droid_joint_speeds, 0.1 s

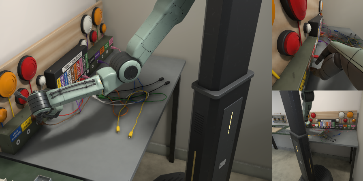R joints -76 37 50 -44 -103 151, 394 533 73, 47 19 -86, 36 -93 -1, 7, tips 17 38 148, 22 75 150, 8 54 80, -14 51 72. Torso joints 761. Base. Camera -670 940 880, 63 -56 -54, -67 -74 -1

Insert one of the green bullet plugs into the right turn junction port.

[-0.02, -0.51, 1.06, -0.13, -0.24, -0.57, 0.91, 0.000, 0.000, 0.000, 0.000, 0.000, 0.000, 0.000, -0.004, 0.048, 0.010, -0.009, 0.027, 0.000, 0.000, 0.000, 0.00]
